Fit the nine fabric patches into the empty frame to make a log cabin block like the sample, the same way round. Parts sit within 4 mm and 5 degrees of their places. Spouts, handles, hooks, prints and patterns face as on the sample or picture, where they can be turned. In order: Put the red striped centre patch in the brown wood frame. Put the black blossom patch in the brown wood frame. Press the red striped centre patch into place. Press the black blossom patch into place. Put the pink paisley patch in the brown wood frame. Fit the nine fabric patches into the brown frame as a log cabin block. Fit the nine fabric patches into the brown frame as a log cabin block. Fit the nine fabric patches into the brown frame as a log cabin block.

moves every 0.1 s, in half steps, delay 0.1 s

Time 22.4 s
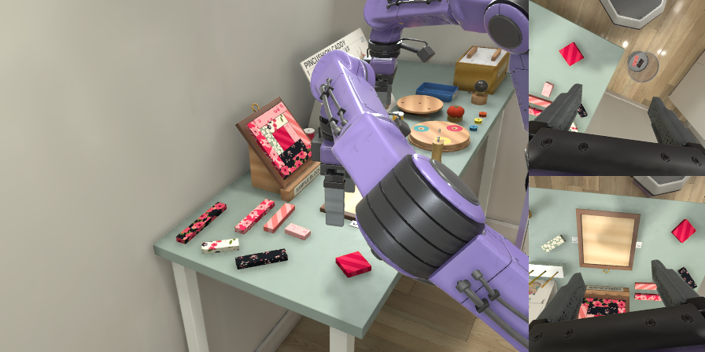C530 R558618522500600500469500405094e594550447 L525621433500600500469500405094e531569349

hold
R500496500 L500496500
R500484500e500484500 L500484500e500484500
R500466500e500466500 L500468500e500466500
R500448500e500450500 L500450500e500450500
R501436498e503444499 L501436498e502442501
R501434498e503442499 L501432498e504440501
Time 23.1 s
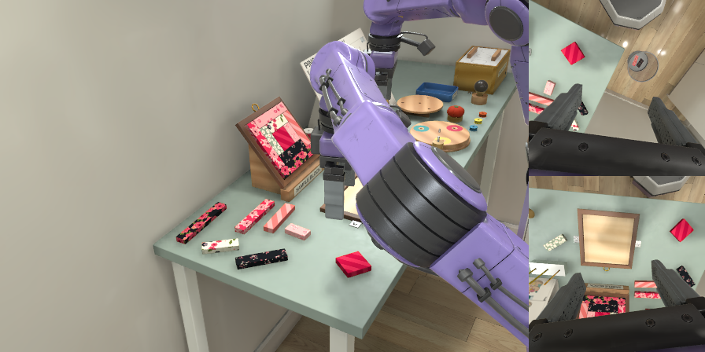C530 R558614522500600500469500405094e594546447 L525617433500600500469500405094e531565350

R500436500e503442499 L500434500e502440501
R500438500e502442501 L500440500e502442501
R500444500e500444500 L500444500e500444500
R500446500e500446500 L500448500e500446500
R500448500e500446500 L500448500e500448500
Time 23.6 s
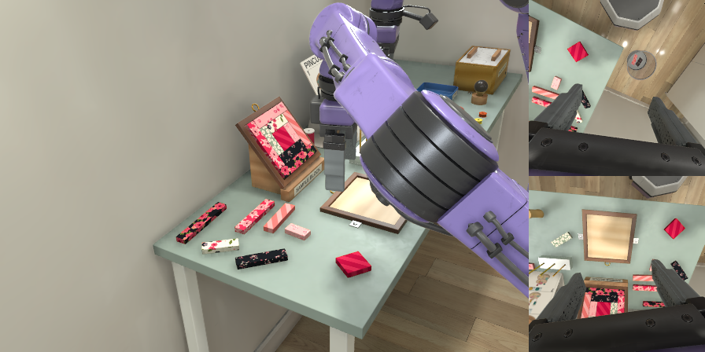C530 R558601522500600500469500405094e594534447 L525604433500600500469500405094e532553350

R500448500e500446500 L500448500e498448499
R500456500e497446501 L500454500e496450499
R500468500e496456500 L500468500e496460499
hold
R500494500
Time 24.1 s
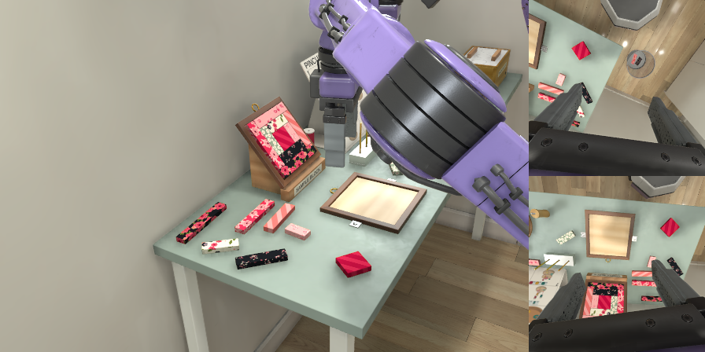C530 R558591522500600500469500405094e594523447 L525594433500600500469500405094e531542350

hold
hold
L500498500
L495498502502500505500
L484500507505502510500
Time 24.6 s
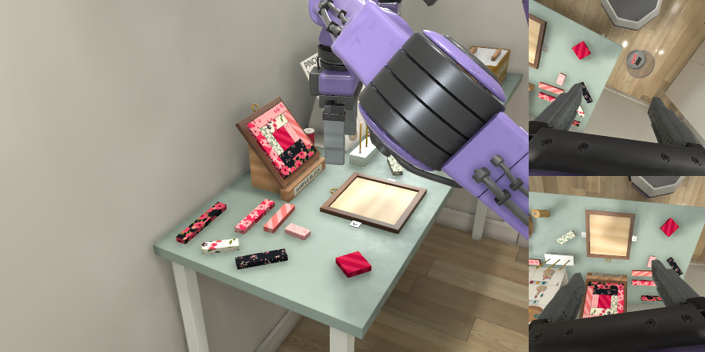C530 R558590522500600500469500405094e594522447 L524593433500600500469500405094e531541350

L469500514507504520500
L453500520512506529500
L439494530517508539500
L427486538522512547500
L419476548526516555500
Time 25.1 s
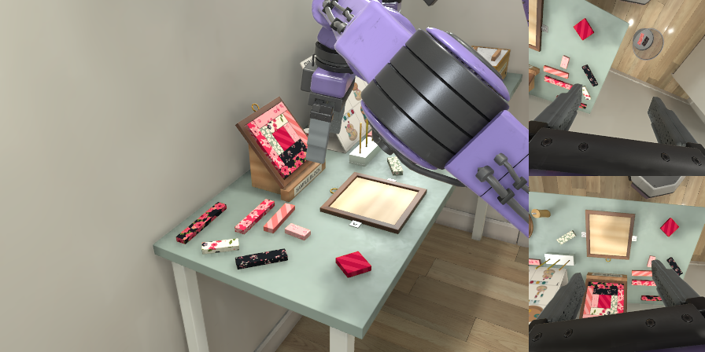C530 R558590522500600500469500405094e594522447 L516593437482598508466502406094e532541349

L417462558530522561500
L419446569534528567500
L428428579538536573500
L444410588540544578500
L471396596541554581500e509488482
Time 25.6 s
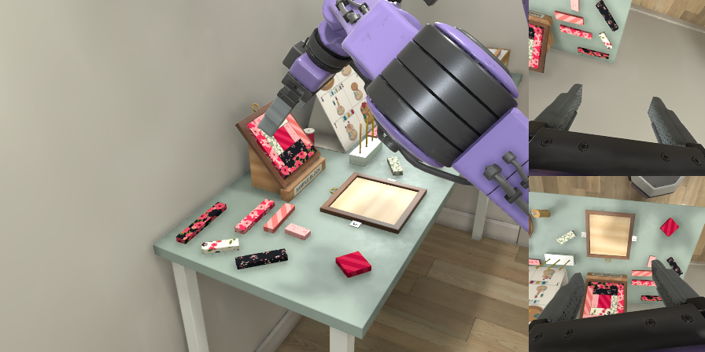C530 R558590522500600500469500405094e594522447 L500584450446577535448503414094e532539348

L504388600540566580500e509486482
L538388601537574577500e510486480
L567394593535580570500e504492478
L587410579530584559500e499498476
L595426559526584549500e492504471
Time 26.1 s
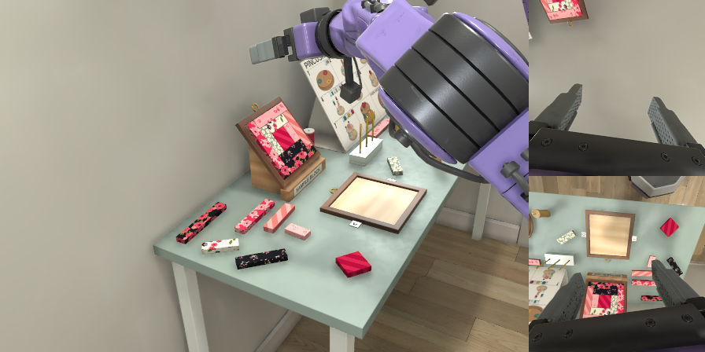C530 R558590522500600500469500405094e594522447 L504562470444531577417486446094e534537344

L595446537520584538500e486510469
L591470514512582529500e483516466
L585496492501580524500
L579524473488578521500
L570550454475574520500e481520467
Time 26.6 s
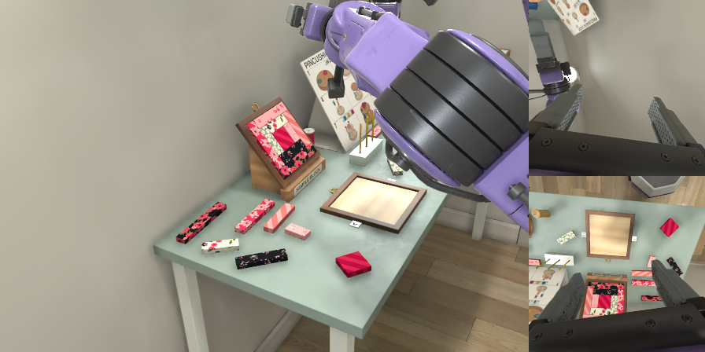C530 R558590522500600500469500405094e594522447 L522554476491513599406467496094e532538338

L557574436464568520500e481522467
L539598417453562520500e481524467
L519614402446554524500e485522468
L497624387439546525500e486520469
L477628377433536528500e488520471
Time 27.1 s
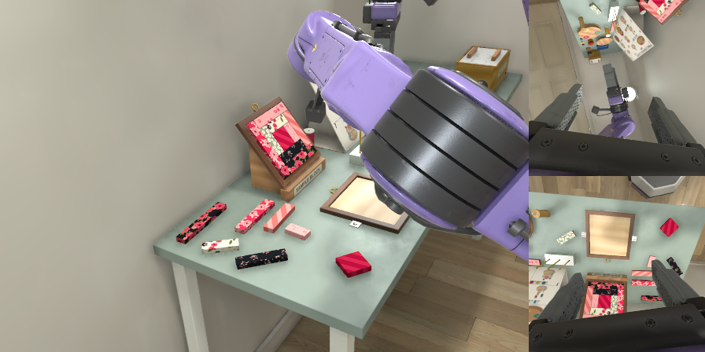C530 R558590522500600500469500405094e594522447 L532571461530541586421460546094e529543332

L459626368429528528500e489518472
L442620363428520530500e491518475
L428608360430514531500e492516477
L419594361432508531500e494516478
L416580364436502531500e495514481
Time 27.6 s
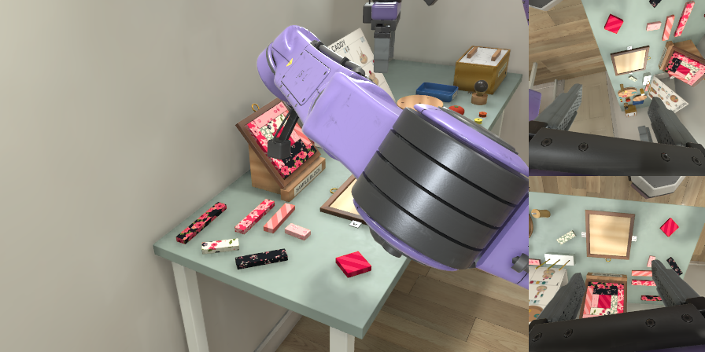C530 R558590522500600500469500405094e594522447 L522595435530580552438475574094e526547325

L416564370441498530500e496512483
L418550380445496530500e497510486
L424538393450496528500e496510488
L431528406458496524500e497508490
L441518421464496520500e497508492
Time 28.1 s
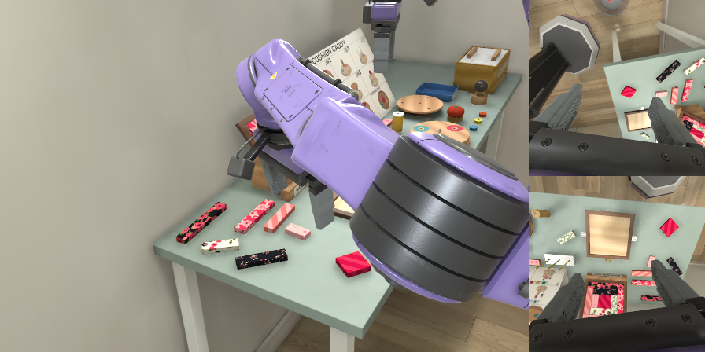C530 R558590522500600500469500405094e594522447 L506607410511598517440493580094e525549321

L452512436472496517500e498506493
L465508452480496514500e500504496
L478504470486496509500e499502497
hold
L496500494
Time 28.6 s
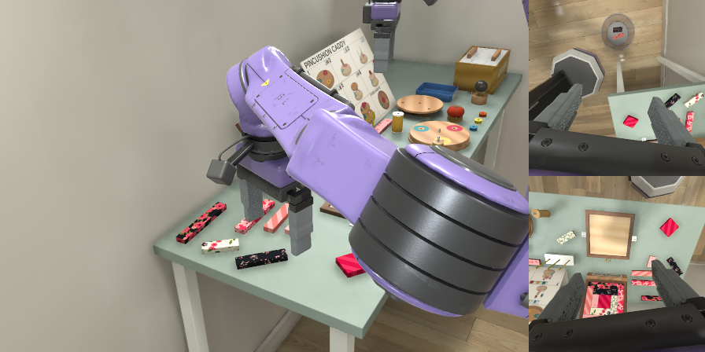C530 R558590522500600500469500405094e594522447 L497609399501600501438500579094e525551320

hold
hold
R493504491500488500500
R486506482500476500500
R478510470500464500500
R472512463500456500500
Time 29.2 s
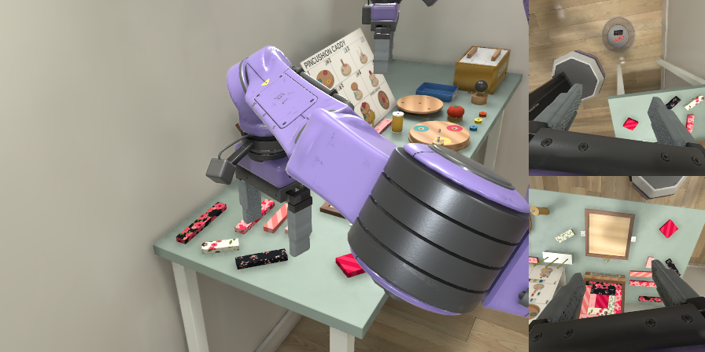C530 R557591521500600500474500403094e594522446 L497609399500600500438500579094e525551320

R470512460500452500500
R469512460500450500500e503502486
R468514462500450500500
R468514462500450500500
R468514462500450500500
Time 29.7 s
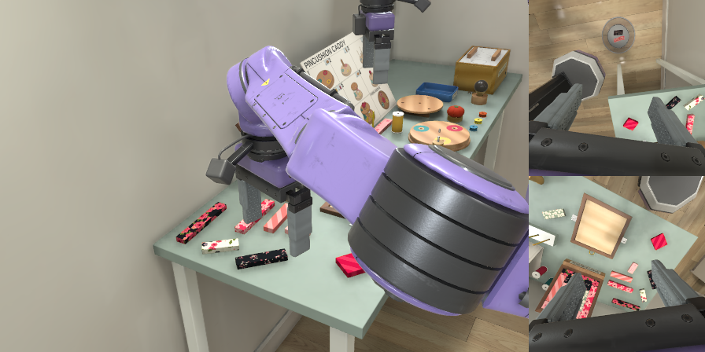C530 R551593513500600500507500400094e595522443 L497609399500600500438500579094e525551320

R469512460500452500500
R469512460500452500500
R469514460498450499460e518492509
R468514462498450499460e518490514
R468512462499450502460e515492512
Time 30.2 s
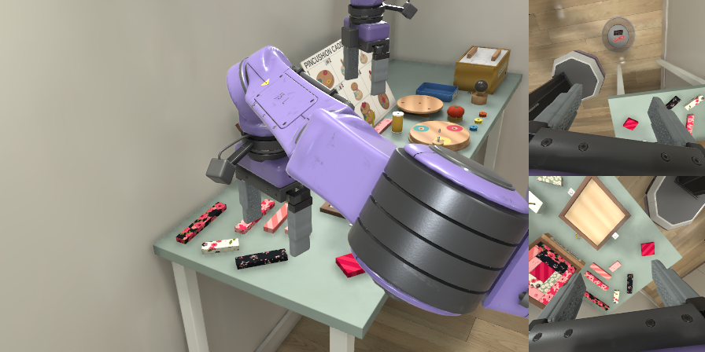C530 R545596505501600500541500409089e597521442 L497609399500600500438500579094e525551320

R468512462499450502477
R469512460500450500500
R469514460500452500500
R469514460500452500500
R468514462500452500500
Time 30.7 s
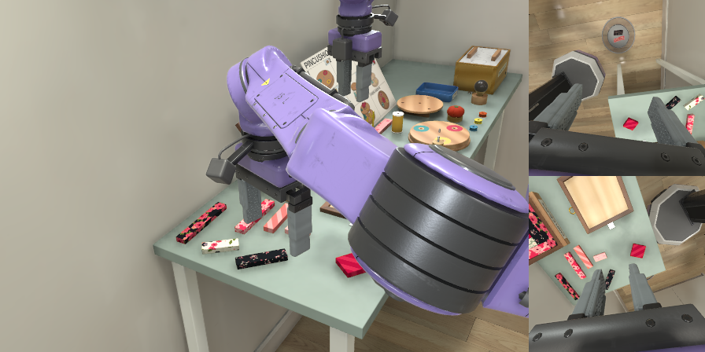C530 R538599497500600500570500429035e598520444 L497609399500600500438500579094e525551320

R468512462500450500500
R468512462500450500500e505496526
R468512462499450502500
R469514460499450502500
R470514460500450500500
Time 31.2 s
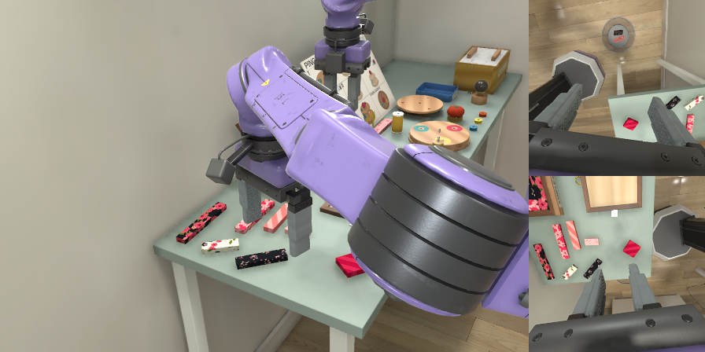C530 R532601490501600501589500454035e599520447 L497609399500600500438500579094e525551320

R469514460500450500500
R469512460498450499500
R466512461498450499500
R468512462500450500500e484506507
R468514462499452502500e483506504
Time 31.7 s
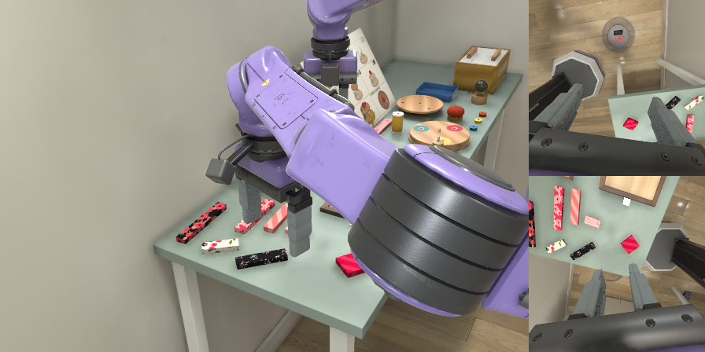C530 R525604481501600500600499491035e597520450 L497609399500600500438500579094e525551320

R469514460499452502500
R469514460499452502500
R470512462500450500500
R471512465500454500500
R476510469500460500500
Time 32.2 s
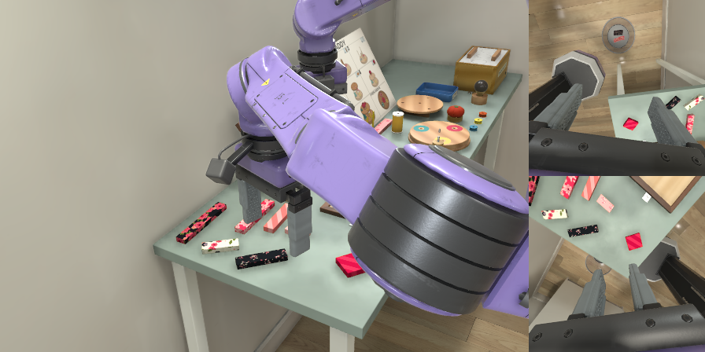C530 R518607473500600500597500526035e593522452 L497609399500600500438500579094e525551320

R483508478500474500500
hold
hold
hold
hold
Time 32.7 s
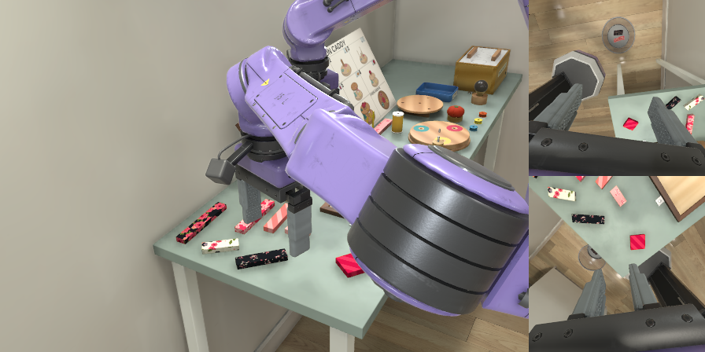C530 R515609469500600500590500543035e591523453 L497609399500600500438500579094e525551320

B500500498
B500500493
B500500484
B500500474
R502500505 B500500466
L500500504500502500500 B500500458
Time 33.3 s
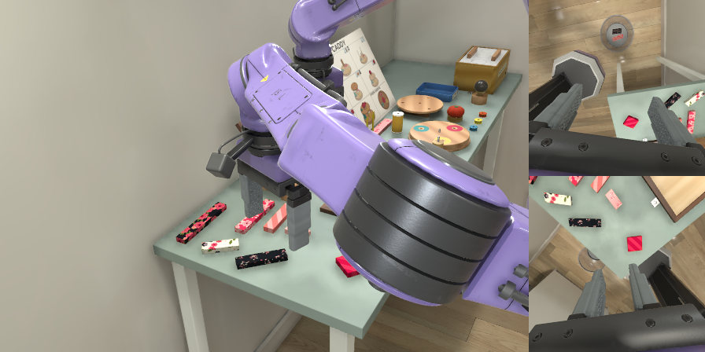C530 R518609473500600501592500539035e594523454 L497609404500600500442500581094e522551324

B500500451
B500500444
L502498501 B500500438
B500500432
B500500427
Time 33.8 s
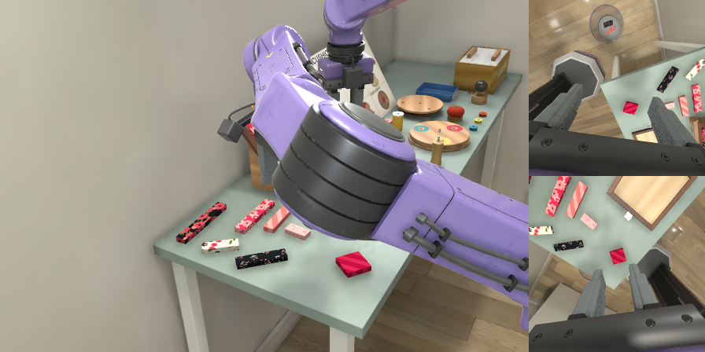C530 R536609491500600500598500522035e607523458 L502609427500600500458500591094e512551344

R504500501 B500500423
L502500501 B500500420
L502500501 B500500418
B500500416
B500500415
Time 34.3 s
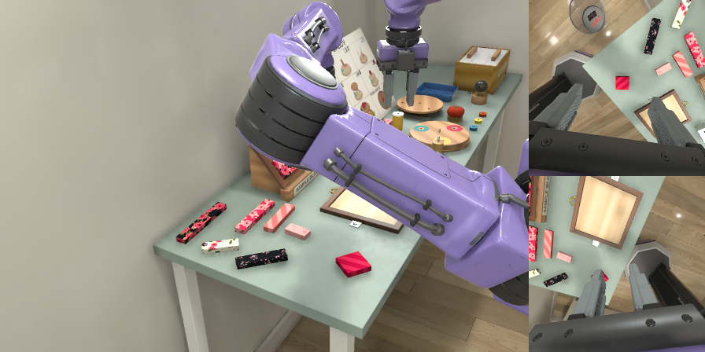C530 R568609511500600500600500493035e627523460 L518609459500600500486500599094e503551376

B500500415
B500500416
B500500418
B500500421
B500500425
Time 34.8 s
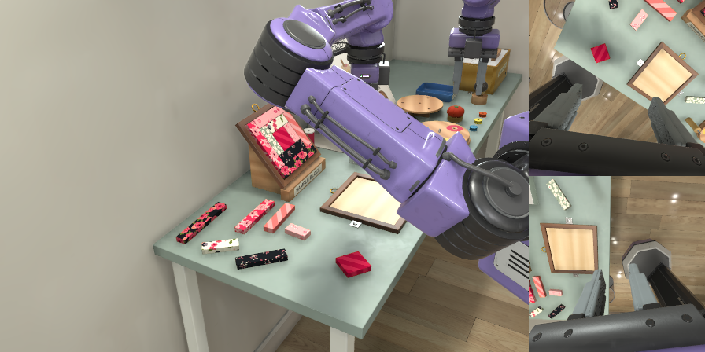C530 R608609522500600500593500463035e648523454 L544609487500600500517500599094e505551413

B500500430
R498498499 B500500436
B500500442
L498500499 B500500448
B500500455
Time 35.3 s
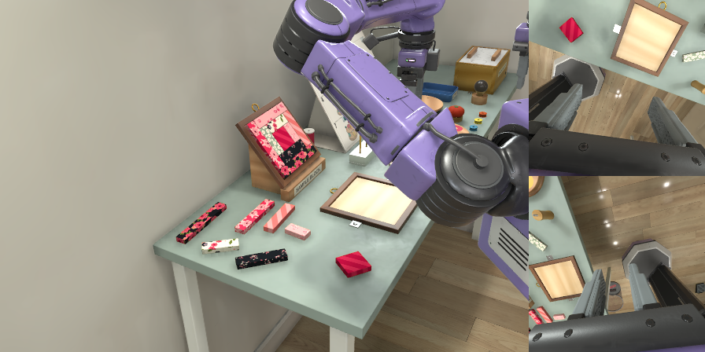C530 R642609521500600500581500441035e664523446 L571609503500600500541500591094e515551441

R498500499 B500500463
L498500499 B500500471
B500500480
L496500499 B500500488
R496500500 B502500496
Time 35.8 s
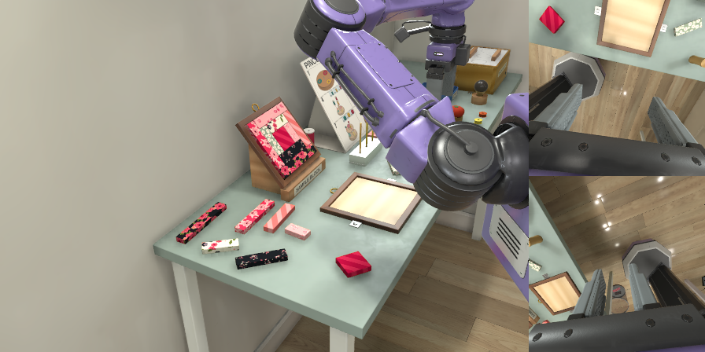C530 R658609517500600500572500431035e670523440 L586609509500600500552500585094e522551454

B509500500
B519500501
B531500501
B542500501
B552500501
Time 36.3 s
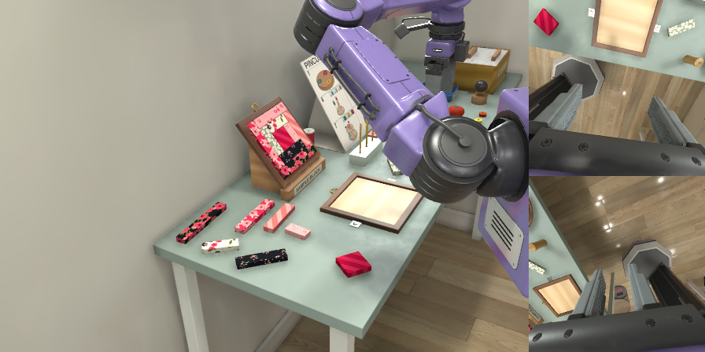C530 R658608523500600501572500431035e670523447 L586608515500600500553500585094e522551462

B559500501
B564500502
B567500502
B568500501
B566500501
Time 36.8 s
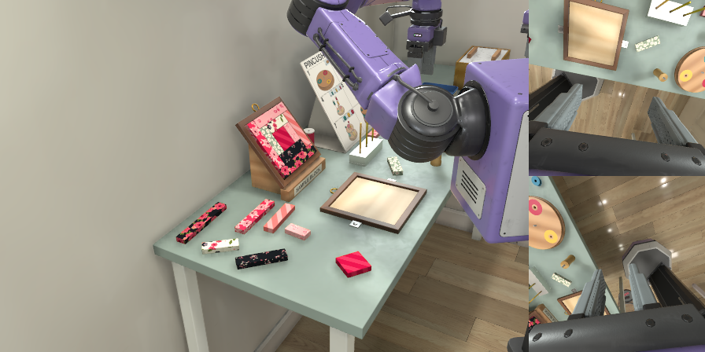C530 R656609555500600500572500431035e668523478 L584609547500600500552500585094e520551493

B562500501
B557500501
B550500501
B540500501
B529500501
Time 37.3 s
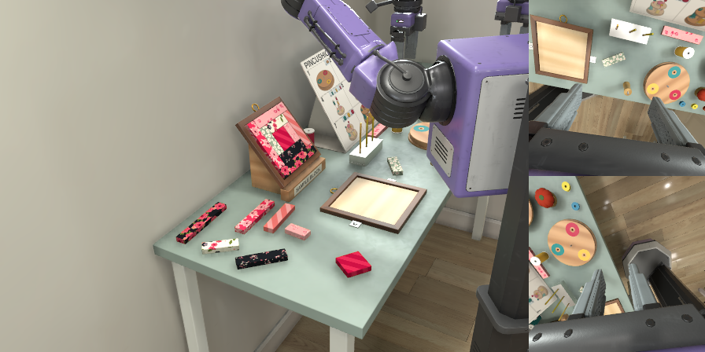C530 R654609588500600500573499431035e667523510 L582609579500600500552500585094e518551524

B517500500
B507500501
B500500506
B499500516
B500500527
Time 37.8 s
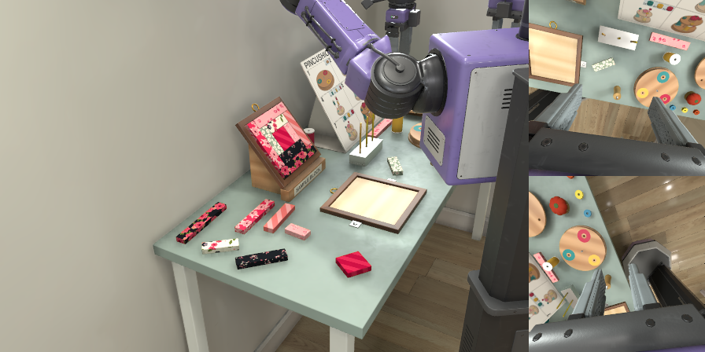C530 R653609596500600500573500432035e666523519 L581609587500600500551500586094e518551532

R497500503 L495500502500498500500 B500500537
B500500546
R496500500500498500500 L496500499 B500500555
L498498495 B500500563
B500500569
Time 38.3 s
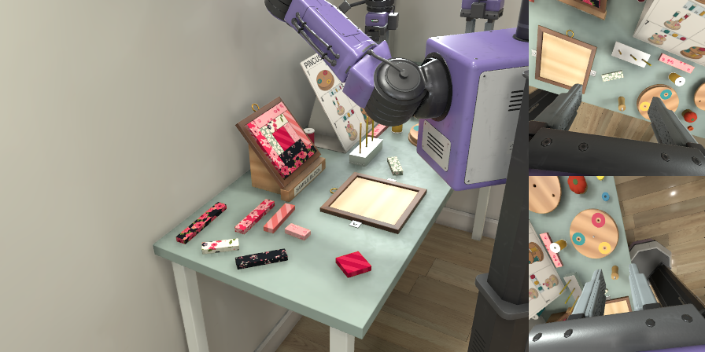C530 R634609600500600500582500443035e658523525 L564609581500600500538500593094e509551517

B500500574
B500500578
B500500581
B500500582
R499498497 B500500583
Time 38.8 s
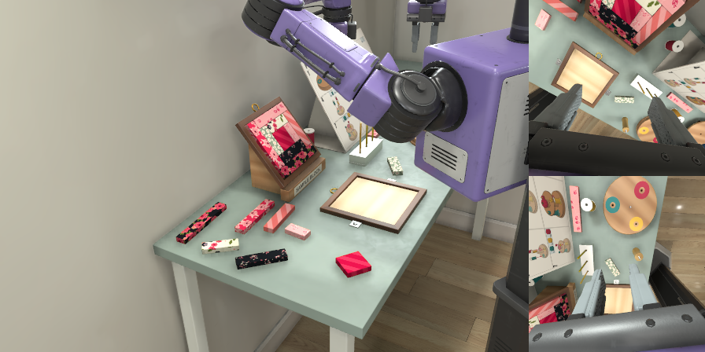C530 R597609599500600500595500468035e641523534 L535609562500600500511500599094e500551485

B500500582
B500500579
B500500575
R502500501 B500500570
B500500564
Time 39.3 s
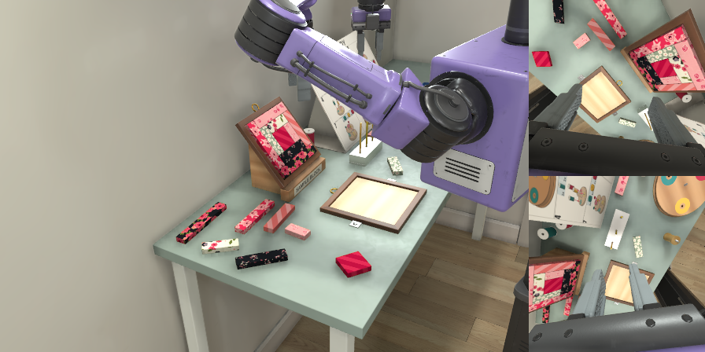C530 R559609587500600500600500497035e620523538 L512609533500600500482500598094e500551450

B500500556
B500500548
R504500501 B500500539
R503500503 L501500503 B500500530
B500500519
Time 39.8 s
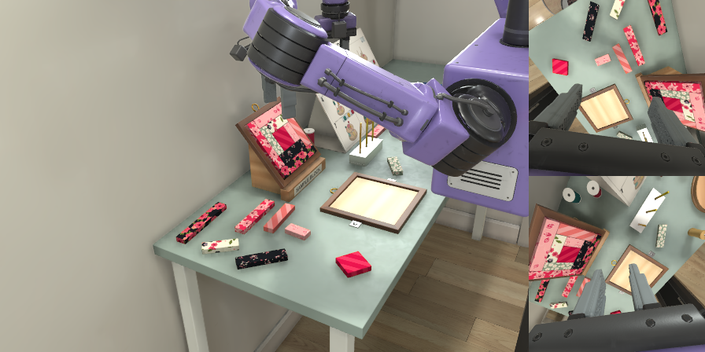C530 R537609574500600500599500517035e606523538 L501609511500600500463500593094e506551428

B500500509
R503500503 L503500503
hold
hold
hold
